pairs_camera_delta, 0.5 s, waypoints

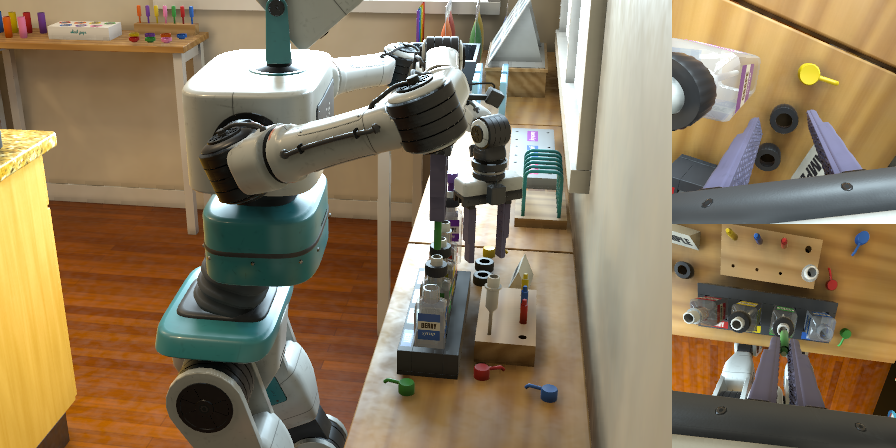R 169 -21 1529, 2 92 38, -20 38 -90, 11. L 303 60 1879, 2 92 38, 95 -14 29, 58. Base. Camera 815, -2 -92 -38

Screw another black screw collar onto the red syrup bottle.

R: position x=+1 y=+41 z=+18 rotation rx=+0.1 ry=+0.0 rz=-0.1 grip=-4 | L: position x=+0 y=+17 z=+7 rotation rx=+0.0 ry=+0.1 rz=+0.1 grip=-28 | base forward=+0 left=+0 turn_left=+0.0
